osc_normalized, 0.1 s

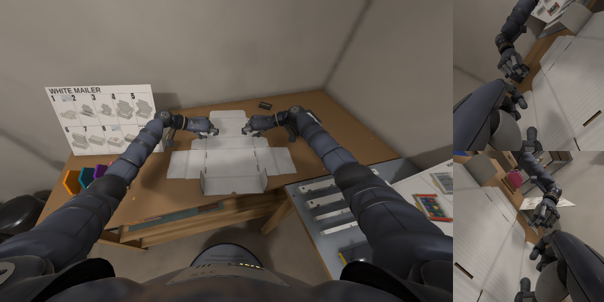R 636 -100 59, 23 42 -88, -16 91 39, 19, tips 17 23 106, 17 70 108, 6 43 74, -10 40 66, -22 39 59. L 625 79 61, 28 -39 -88, 6 92 -39, 19, tips 17 -23 107, 17 -70 108, 7 -43 74, -10 -40 66, -22 -39 59. Base. Head 1 52. Camera 126 1 586, 62 1 -79, 1 -100 0

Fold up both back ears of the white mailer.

[0.009, -0.151, -0.046, -0.098, -0.008, -0.032, 0.61, 0.000, 0.000, 0.000, 0.000, 0.000, 0.000, 0.000, 0.000, 0.000, 0.000, 0.000, 0.000, 0.000, 0.000, 0.000, -0.006, 0.146, -0.045, 0.099, 0.001, 0.016, 0.61, 0.000, 0.000, 0.000, 0.000, 0.000, 0.000, 0.000, 0.000, 0.000, 0.000, 0.000, 0.000, 0.000, 0.000, 0.000, 0.000, 0.000, 0.000, 0.000, 0.000]
